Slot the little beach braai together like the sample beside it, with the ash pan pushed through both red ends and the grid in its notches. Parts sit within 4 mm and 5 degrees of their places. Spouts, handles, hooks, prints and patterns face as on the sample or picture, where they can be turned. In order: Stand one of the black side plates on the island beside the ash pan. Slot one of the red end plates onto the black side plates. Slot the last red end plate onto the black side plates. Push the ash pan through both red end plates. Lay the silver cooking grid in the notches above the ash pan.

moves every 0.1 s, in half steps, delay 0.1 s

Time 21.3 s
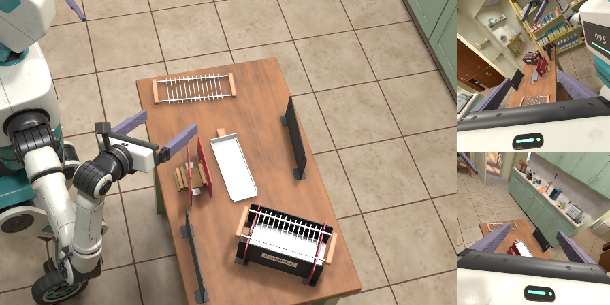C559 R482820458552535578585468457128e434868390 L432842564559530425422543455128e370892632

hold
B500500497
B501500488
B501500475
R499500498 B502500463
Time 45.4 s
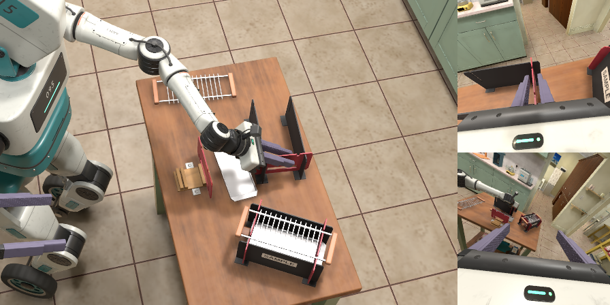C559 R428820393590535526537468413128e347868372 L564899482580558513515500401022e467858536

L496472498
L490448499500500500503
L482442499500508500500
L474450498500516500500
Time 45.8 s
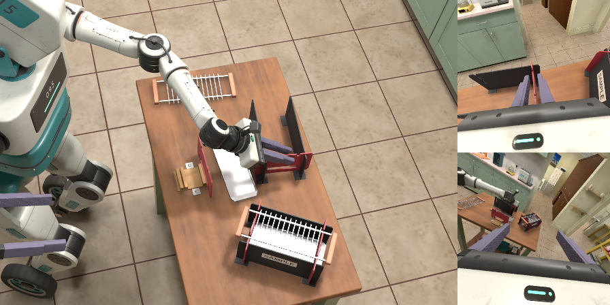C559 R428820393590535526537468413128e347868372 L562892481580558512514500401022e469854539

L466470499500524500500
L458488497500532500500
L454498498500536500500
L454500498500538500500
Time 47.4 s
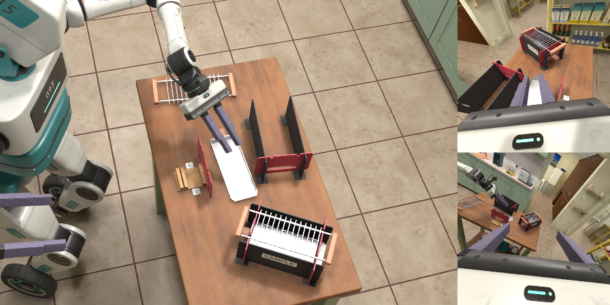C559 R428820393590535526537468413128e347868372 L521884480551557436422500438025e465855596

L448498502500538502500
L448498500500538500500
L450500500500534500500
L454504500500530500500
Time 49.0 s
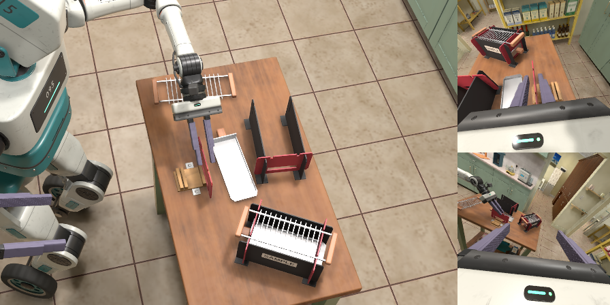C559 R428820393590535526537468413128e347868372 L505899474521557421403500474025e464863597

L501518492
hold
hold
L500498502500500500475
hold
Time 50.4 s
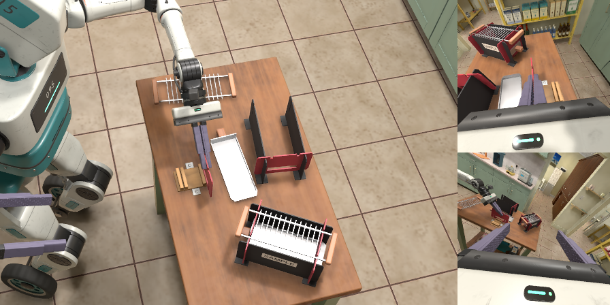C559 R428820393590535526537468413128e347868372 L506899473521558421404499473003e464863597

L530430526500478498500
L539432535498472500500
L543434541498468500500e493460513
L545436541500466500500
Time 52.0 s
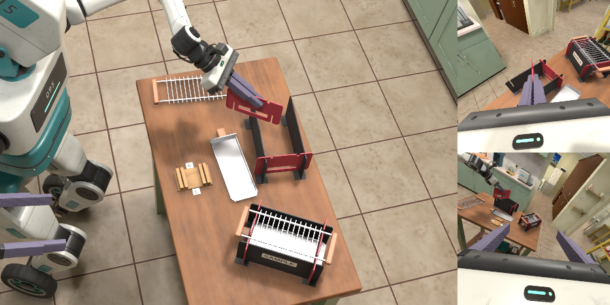C559 R428820393590535526537468413128e347868372 L543869510579558477472500404003e465844595

L540498545500464500500
L538494545500466500500
L538494545500466500500
L535496543500468500500
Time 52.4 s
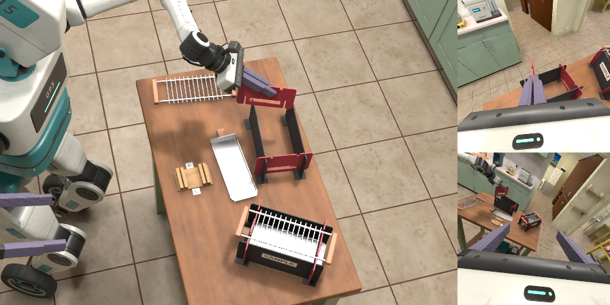C559 R428820393590535526537468413128e347868372 L552869520581558499499500400003e467843588

L529498538502472498500
L520508527500480498500
L511518513500488498500
L504514506
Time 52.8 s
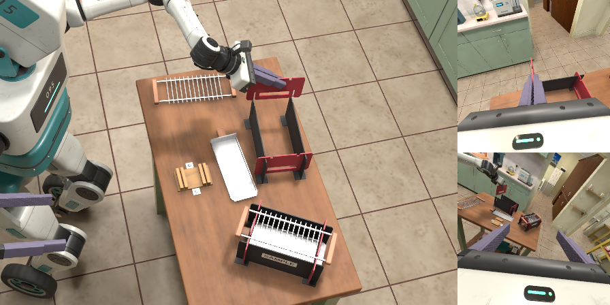C559 R428820393590535526537468413128e347868372 L557871526581557512515500401003e469844584

hold
L498498500
hold
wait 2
L500514500
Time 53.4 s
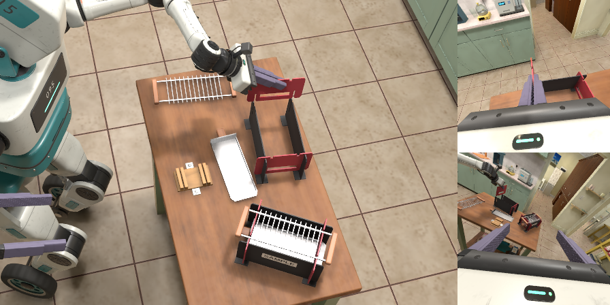C559 R428820393590535526537468413128e347868372 L557872526581557512515500401003e469844584

L500530500
L500536500
L498534500
L498536498e500508502
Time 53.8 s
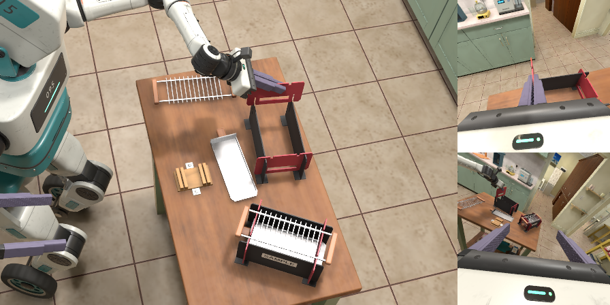C559 R428820393590535526537468413128e347868372 L557878526581557512515500401003e469847585

L498536498
L498534500
L500536500
L500536500
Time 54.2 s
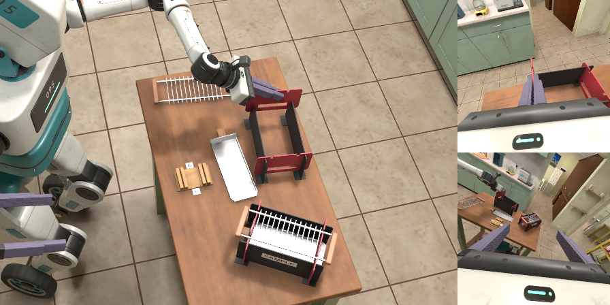C559 R428820393590535526537468413128e347868372 L557887526581557512515500401003e469850585

L498536500
L498534500
L500532500
L500528498
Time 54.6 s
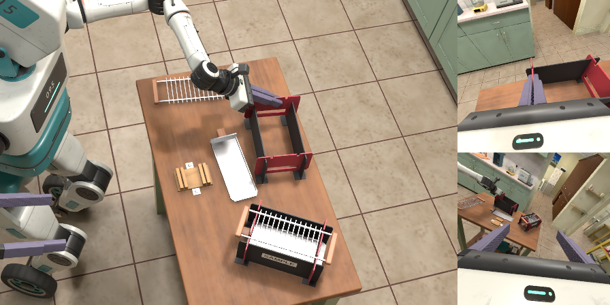C559 R428820393590535526537468413128e347868372 L557895526581557512515500401003e469854585

L498522498
L498512500
hold
hold
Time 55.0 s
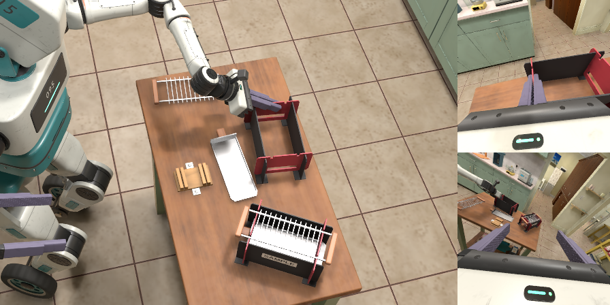C559 R428820393590535526537468413128e347868372 L557899526581557512515500401003e469856585

L500502500500500502519
hold
hold
L500504500500500500500
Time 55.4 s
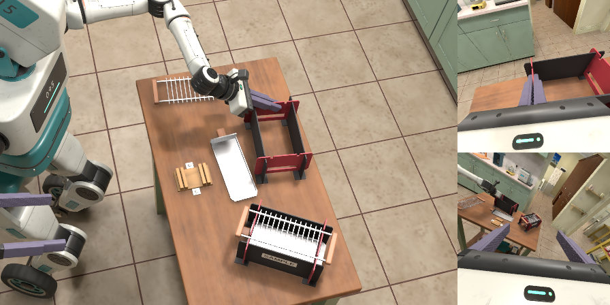C559 R428820393590535526537468413128e347868372 L557899526581557512515500401003e469856585

hold
L500500500
L498494500
L496472500
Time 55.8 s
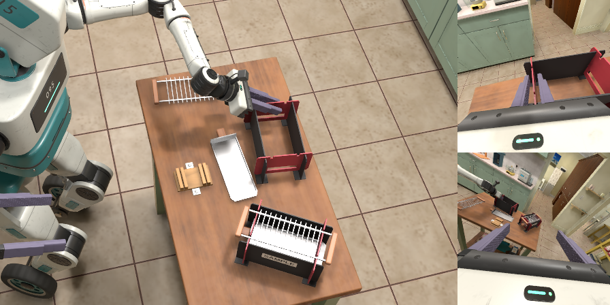C559 R428820393590535526537468413128e347868372 L557899526581557512515500401022e469856585

L492450499500500500534
L482442495498500504500
L471444492499498508500
L451450484497494514500
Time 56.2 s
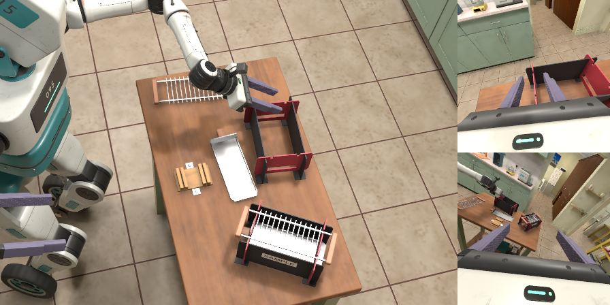C559 R428820393590535526537468413128e347868372 L554889525580559512515500401056e469850585

L426460474494490523500e502460478
L411474469492490529500
L407492469494488531500
L409520469494488531500
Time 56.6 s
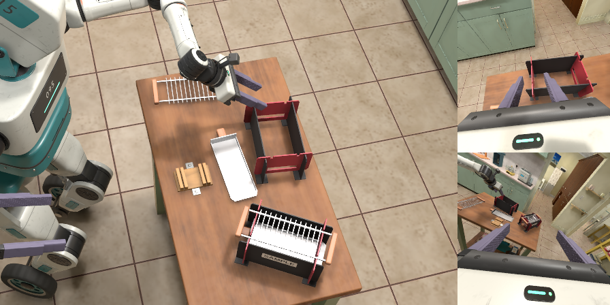C559 R428820393590535526537468413128e347868372 L537881520568572514522498402056e470844580

L415544468492490531500
L428566475494490527500
L440578481496492520500
L451582484497494516500
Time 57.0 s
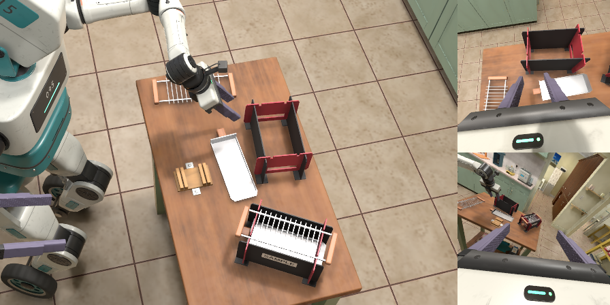C559 R428820393590535526537468413128e347868372 L520892513551585515529499404056e471848576

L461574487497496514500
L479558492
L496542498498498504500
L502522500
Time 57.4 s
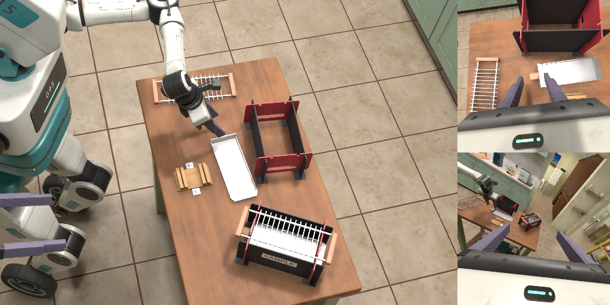C559 R428820393590535526537468413128e347868372 L513906511543589515532500405056e471855575

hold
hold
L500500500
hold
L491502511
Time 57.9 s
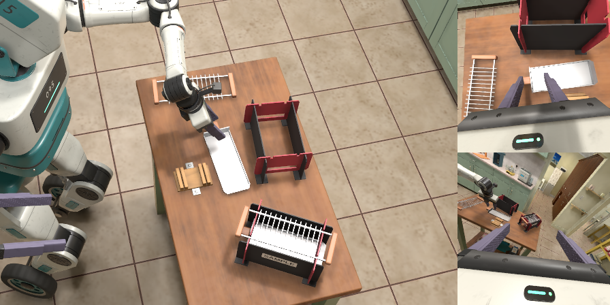C559 R428820393590535526537468413128e347868372 L513908511543589514532500405056e471855575

L476502530
L477514536
L494534525
L507546512
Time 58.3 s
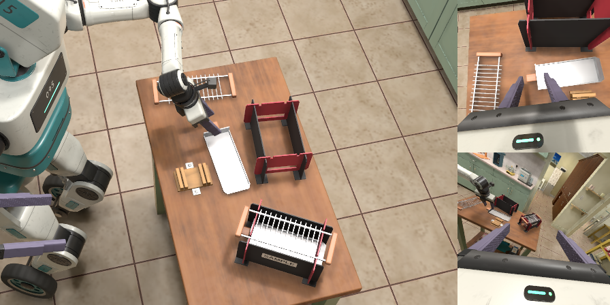C559 R428820393590535526537468413128e347868372 L510911517543589514532500405056e470858582

L513542507
L508528503
L504510502
hold
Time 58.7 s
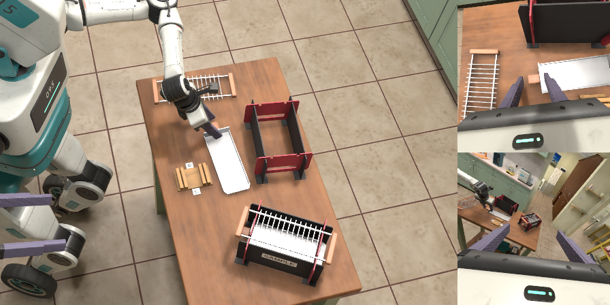C559 R428820393590535526537468413128e347868372 L512918518542589514532500405056e470860582

L500500500500500500460
L500500500500500500460
L500500500500500500460
hold
L500500500500500500460
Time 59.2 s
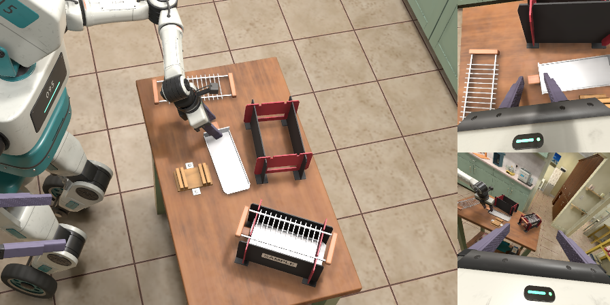C559 R428820393590535526537468413128e347868372 L512918518543589514532500405035e470860582

L500500500500500500490
L500500500500500500490
L500500500500500500490
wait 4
L498474502
L493448511
L479446534498502498500
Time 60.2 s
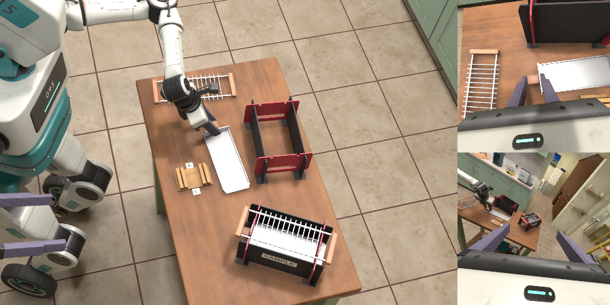C559 R428820393590535526537468413128e347868372 L512917518542589515532501405035e470860582

L461460563e477478572
L452468582500502500500
L448472586500504500500
L453476588500504500500
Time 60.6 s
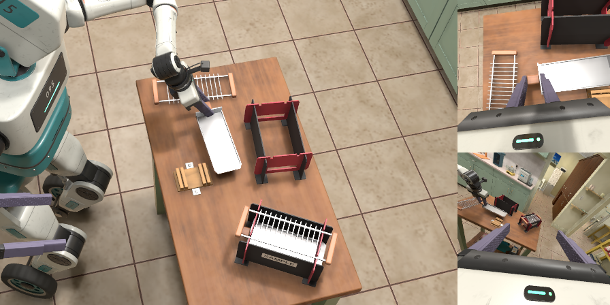C559 R428820393590535526537468413128e347868372 L503906533543589514530500405035e463855600

L459476591500502500500
L473480596500502500500
L490484599500504500500
L508490602500504500500
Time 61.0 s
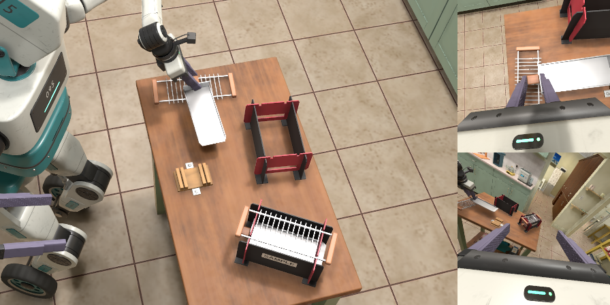C559 R428820393590535526537468413128e347868372 L495902553544589512527500404035e448854620

L524494600500506500500
L533496596
L541498593500504498500
L553500586500506498500
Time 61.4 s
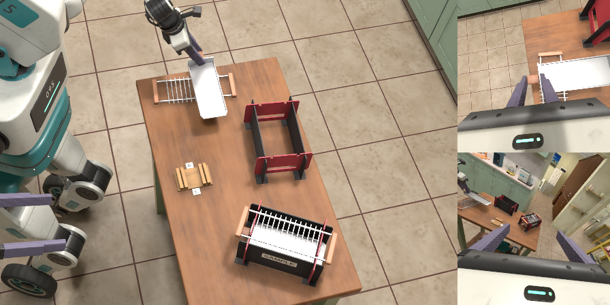C559 R428820393590535526537468413128e347868372 L500901572543590511523501403035e435854630

L564502577
L579508556500504498500
L591512535500504498500
L599514510e558500469
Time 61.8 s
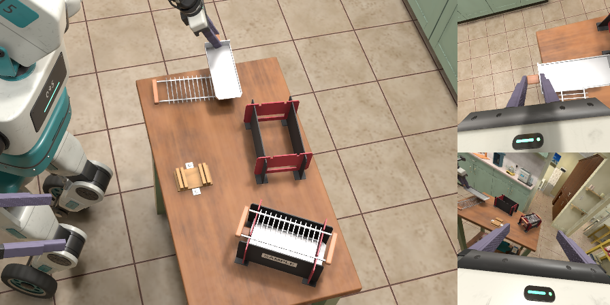C559 R428820393590535526537468413128e347868372 L516902590544590509519501402035e432855631

L602514492500502498500e567500459
L597514483e567502455
L582516476500502498500
L556512468
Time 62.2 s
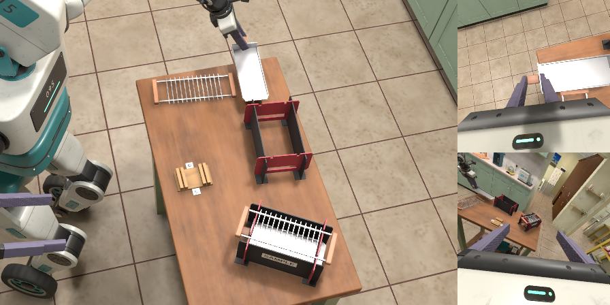C559 R428820393590535526537468413128e347868372 L537906589543590509518501402035e446856621

L527508464
L510504473
hold
hold
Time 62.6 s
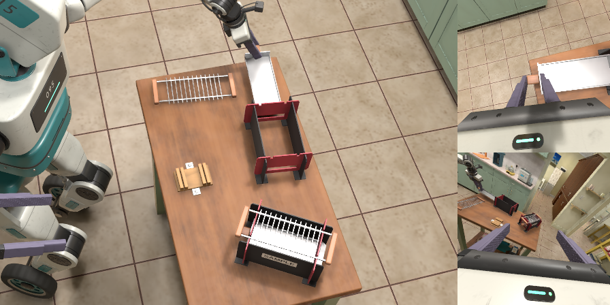C559 R428820393590535526537468413128e347868372 L543908584544589509517502402035e450856617

hold
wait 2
L498498498
hold
hold
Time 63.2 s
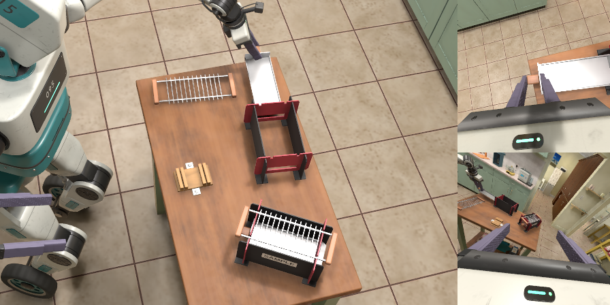C559 R428820393590535526537468413128e347868372 L543908584544589509517502402035e450856618

hold
L501500484496502498500
L504500470494502496500
L505500465
L505498465
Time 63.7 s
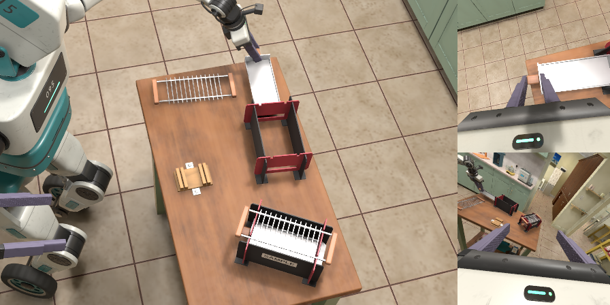C559 R428820393590535526537468413128e347868372 L543908580545589507516499401035e451857616

L505498461
L507498457
L508498449
L510498443
